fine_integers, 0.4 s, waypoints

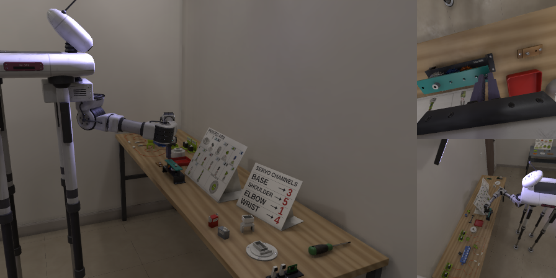R 669 114 99, 0 0 -100, 1 100 0, 8. Base. Camera 3 -1717 741, 43 86 -27, 90 -44 3
66850,11399,9889,83,31379,26,777,0,0,0

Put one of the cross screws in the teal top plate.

66850,11399,9489,85,31381,21,28,-23,-34,1
